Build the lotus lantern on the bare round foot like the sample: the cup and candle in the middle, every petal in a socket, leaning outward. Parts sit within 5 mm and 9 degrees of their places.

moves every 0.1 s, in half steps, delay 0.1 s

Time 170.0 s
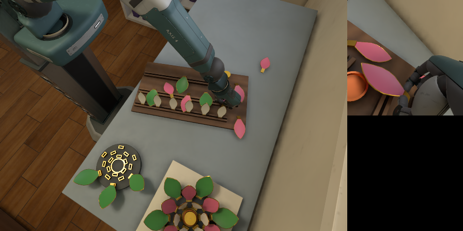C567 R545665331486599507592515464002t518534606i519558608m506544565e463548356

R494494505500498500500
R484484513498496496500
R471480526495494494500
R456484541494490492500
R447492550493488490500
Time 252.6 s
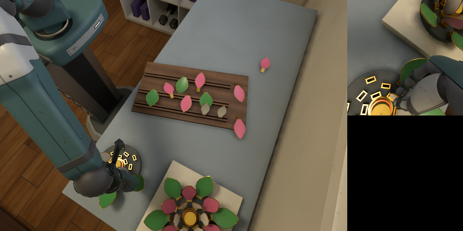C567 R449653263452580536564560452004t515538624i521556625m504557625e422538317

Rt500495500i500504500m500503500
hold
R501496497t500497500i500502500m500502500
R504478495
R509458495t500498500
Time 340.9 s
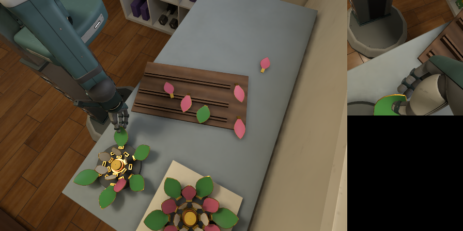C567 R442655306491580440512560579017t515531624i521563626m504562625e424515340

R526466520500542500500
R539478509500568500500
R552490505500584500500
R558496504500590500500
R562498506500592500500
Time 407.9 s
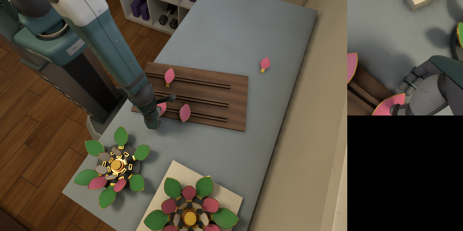C567 R477667322514580559481560423028t515525624i521568625m504568625e441528339

R506500529
R506494524
R506486517
R505478513
R502472513
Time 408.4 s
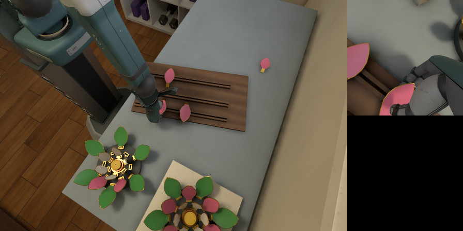C567 R479665328514580558481560422028t515525624i521568625m504568625e442526343

R501468511
R504470512
R502478508t500506500i500496500m500495500
R499492503
R498502496i500496500m500495500
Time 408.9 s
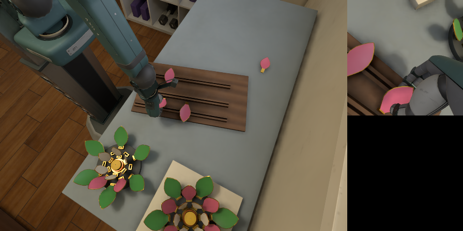C567 R479658331514580558481560422024t515527624i521567625m504566626e440521347

R499506494t500505500i500496500m500494500
R499506494t500504500i500496500m500494500
R499504494t500504500i500496500m500494500
R499504494t500504500i500496500m500494500
R499504494t500505500i500496500m500494500
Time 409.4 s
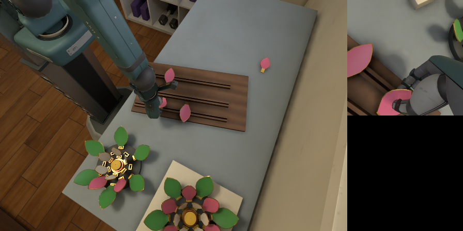C567 R479659330514580559481560423010t515534624i521561625m504558626e440522346

Rt500505500i500495500m500494500
R499502498t500505500i500495500m500495499
Rt500505500i500495500
Rt500502499i500499499m500498499
R500496500t500506497i500497498m500497498
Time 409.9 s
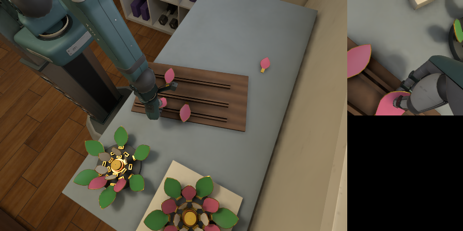C567 R479660329514580559481560423001t515538625i521556626m504552626e440522346

R500492500t500509496i500496498m500496498
R500486500
R500480500
R500472500
R500464500
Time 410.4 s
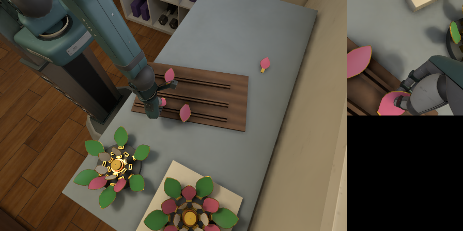C567 R479657329514580558481560422000t515539624i521555625m504552625e439520347

R498468501
R500484500
R500496500
hold
hold
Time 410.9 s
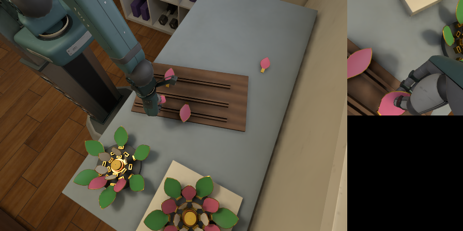C567 R479652329514580558481560423000t515539624i521555625m504552625e436517349

R499472498
R495442494500502500500
R480412483500510500500
R463396472500518500500
R440400454500528500500
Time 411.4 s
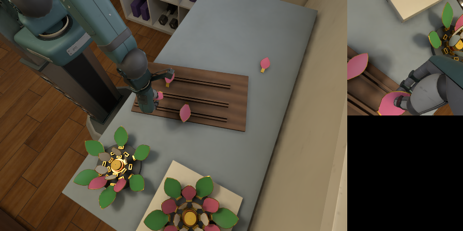C567 R476638327517580558477560423000t515539624i521555625m504552625e429510352

R423416438500538500500
R409438428501546502500
R401458421501550502500
R396478416500552500500
R393490415500552500500
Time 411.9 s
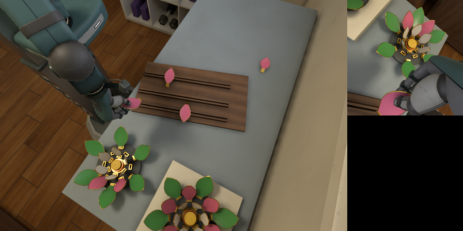C567 R455620308538580547450560438000t515539624i521555625m504552625e409501357

R393498415500552500500
R394506417500552500500
R394514420500550500500
R394524422500548500500
R402534427500544500500
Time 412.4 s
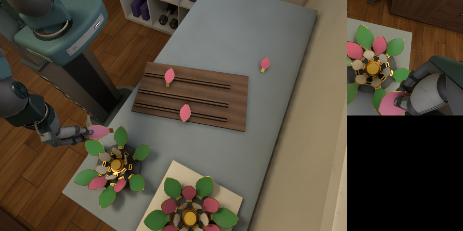C567 R428621285555580525427560467000t515539624i521555625m504552625e400501349

R412544435500538500500
R430556446500530500500
R445566459500522500500
R467572474500514500500
R482568487498508501500
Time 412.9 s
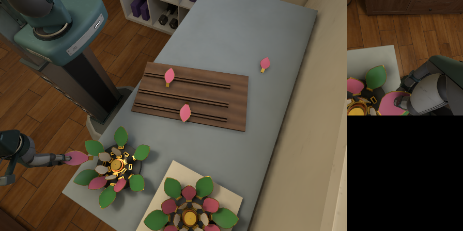C567 R409634270560580509421560489000t515539624i521555625m504552625e394509334

R495558496
R504548500
R509536500
R512526501
R513520503
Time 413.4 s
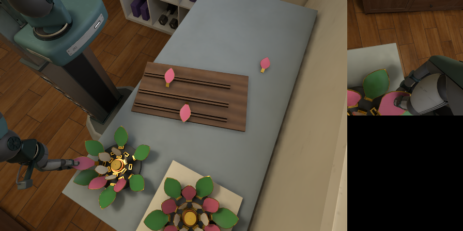C567 R409647269560580507421560490000t515539624i521555625m504552625e394517325

R510516502
R505510502
R503504501500500500500
hold
hold
R500508500500502500500
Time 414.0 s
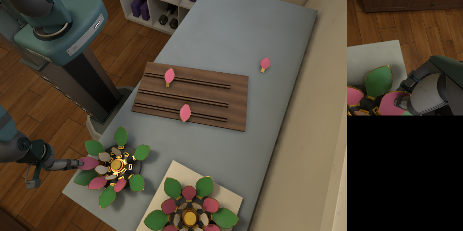C567 R411650270560580507421560490000t515539624i521555625m504552625e396519323

R503514501
R504514500500502500500
R504510500
R505504502
R508498503
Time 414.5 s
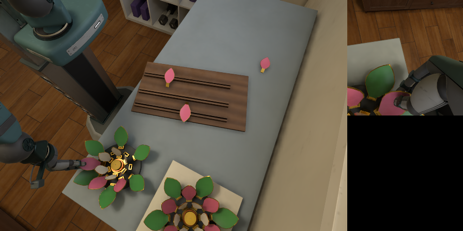C567 R411653270560580507421560491000t515539624i521555625m504552625e396520322

R513494504t501507498i499496499
R516494505
R514496506
R512500505
R506502504
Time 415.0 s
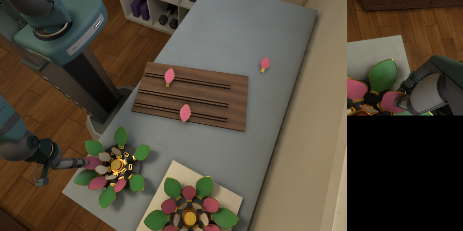C567 R415652271560580506421560491000t515539624i520555625m504551625e398520323

R503504501
R502504499
hold
hold
hold
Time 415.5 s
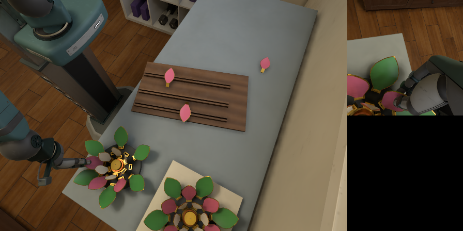C567 R416653271560580506421560491000t516539624i520554625m504551625e399520322

Rt500504499i500498499m500499499
Rt500501500i500499500m500499500
Rt500498500i500502500m500502500
Rt500496500i500505500m500504500
Rt500494499i500508500m500511500
Ri500506500m500509500
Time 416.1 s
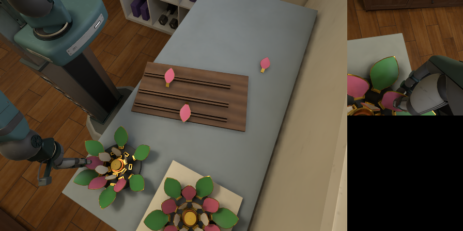C567 R416653271560580506421560491003t515537625i520556625m504553625e399520322

Rt500497500i501503500
Rm500501500
R494490501t500498500i501501500m500502500
R481472503
R480448506500498500500t500493500i500507500m500507500
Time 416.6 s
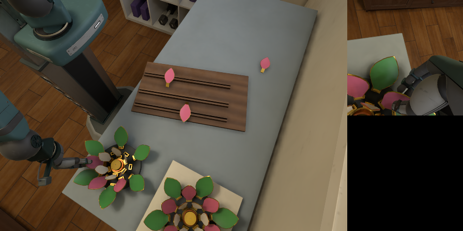C567 R415652271560580507421560491015t515532624i521562625m504562625e398520323

R493426508500494500500t500494500
R532426519500482500500
R583442534500466500500
R618460545500452500500
R631474549501448502500
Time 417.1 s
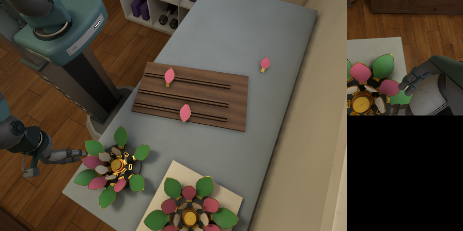C567 R420636276559580514423560481028t515525624i521569625m504569625e399510334

R632486551500446500500
R635492552500446500500
R636498554500446500500
R636500554500446500500
R634506555500446500500
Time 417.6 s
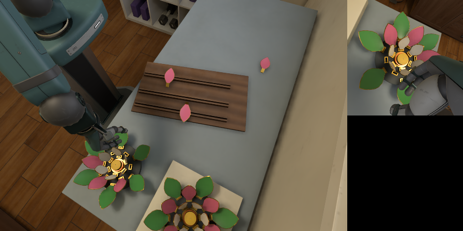C567 R455632291545580540441560447028t515525624i521569625m504569625e414509341

R636514554500448500500
R635526552500450500500
R631540549500452500500
R618562545500458500500
R598586537499466498500
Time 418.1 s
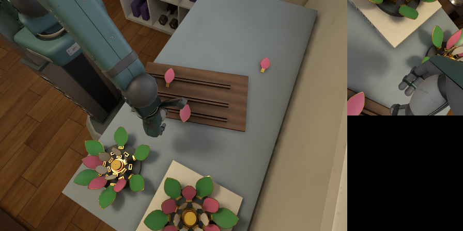C567 R489637306521580556471560426028t515525624i521569625m504569625e433518343

R569592525499478498500
R536580513499490498500
R513554504499496498500
R502524499
hold
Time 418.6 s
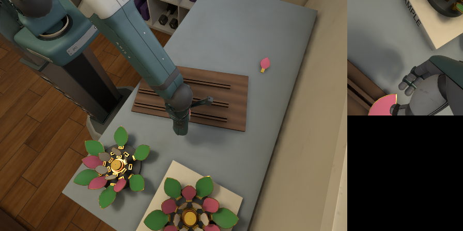C567 R504656312511580559485560422028t515525624i521569625m504569625e448534341

R500502500
hold
R499512503
R498530505500498500500
R500542509
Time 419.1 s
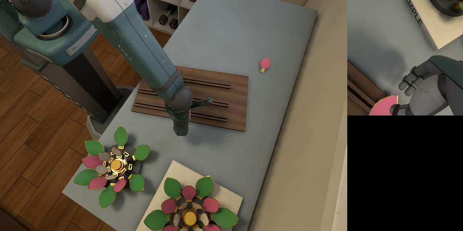C567 R504658312511580559485560421028t515525624i521569625m504569625e448535341

R503542514500496500500
R502532521
R504516525
R505504527
R505500527
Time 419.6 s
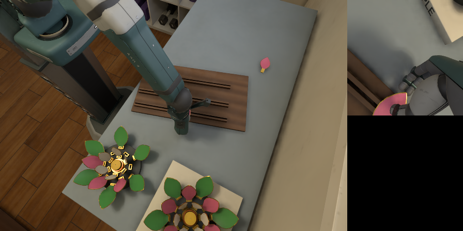C567 R504667317510580559487560421028t515525624i521569625m504569625e452540341

R504494525
R503486519
R503476514
R501472511
R501470511
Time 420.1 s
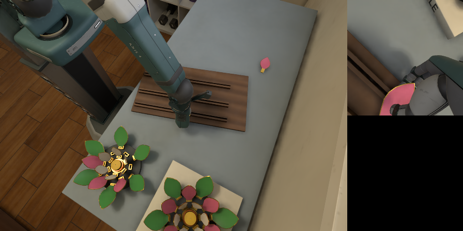C567 R505664323510580559487560421028t515525624i521569625m504569625e452537344

R502470513
R503478510t500504500i500496500m500495500
R501492502
R499502494t500504500m500495500
R498506492t500504500i500496500m500495500
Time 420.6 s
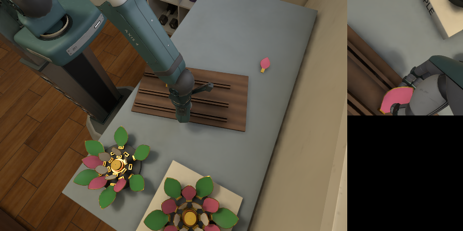C567 R506658325510580559487560421023t515528624i521566625m504565625e450533347

R497506495i500496500m500495500
R497504495t500503500m500495500
R499504494t500503500i500496500m500494499
R499504494t500503500i500496500m500494499
R500504496t500503500i500496500m500495500
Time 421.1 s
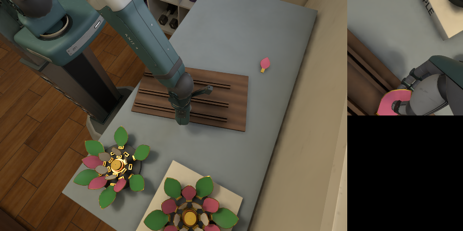C567 R505660323510580559487560421012t516532624i521561625m504558625e450534346

Rt500504500i500496500m500496500
Ri500496500m500496500
Rt499504500i500496500
R500496500t499504500i500495500
R500492500t500499500i500495500m501500500
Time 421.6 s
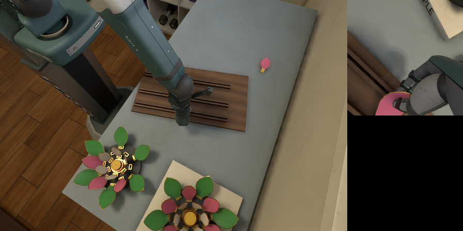C567 R505660323510580559487560421002t516536624i521555625m504552625e450534345

R500486500t500503499i500498499m501498499
R500480500t501507497i499497498m501497498
R500472500t501509497i499499498
R500464500t501509498i499498499m500497499
R498468501i500496499
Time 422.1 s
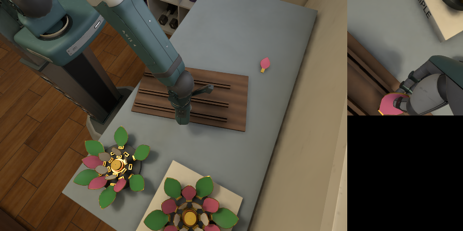C567 R505656323510580559487560421000t515538624i521553625m505551625e449531346

R498484501t501507498
hold
hold
R500500500
R499484498500498500500
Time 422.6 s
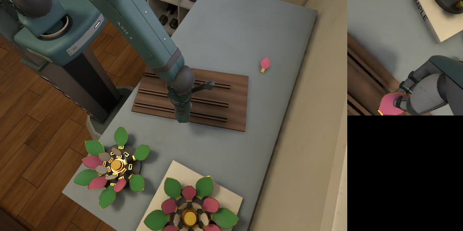C567 R505652323510580559487560421000t516538624i521553625m504551625e447529347

R498460496500496500500
R487432484500482500500
R472412467500458500500
R457416448500438500500
R449440436500424500500
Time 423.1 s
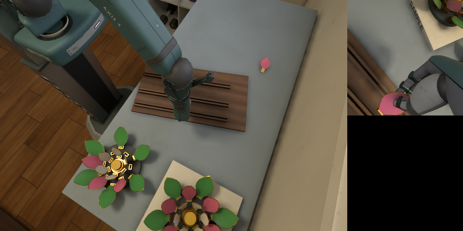C567 R502639319501580560499560420000t516538624i521553625m504551625e441522348

R445466427501418502500
R443482424501416502500
R442492422500416500500
R443500419500414500500
R445506418500416500500
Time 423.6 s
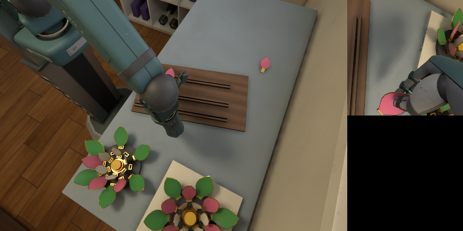C567 R486629299460580545553560440000t516538624i521553625m504551625e434521341

R449510418500420500500
R454516424500426500500
R460522431500434500500
R468532442500446500500
R475546456500460500500
